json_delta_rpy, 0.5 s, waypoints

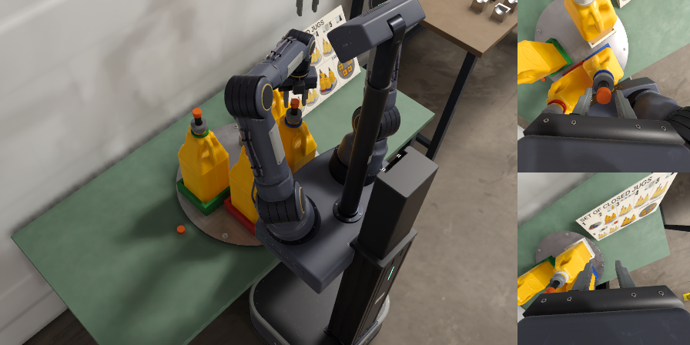R 484 -354 491, 0 0 -100, -38 -93 0, 43. L 274 -80 421, 0 0 -100, -60 -80 0, 43. Base. Camera -451 778 1620, 42 -41 -81, -70 -71 0

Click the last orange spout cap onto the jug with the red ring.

{"right": {"position": {"x": -0.1, "y": -0.2, "z": -0.2}, "rotation": {"roll": 0.1, "pitch": 0.1, "yaw": 0.0}}, "left": {"position": {"x": 15.9, "y": 22.2, "z": 35.2}, "rotation": {"roll": -0.1, "pitch": -0.1, "yaw": 7.8}, "grip": 0.41}, "base": {"forward": 0.1, "left": 0.1, "turn_left": 0.0}}
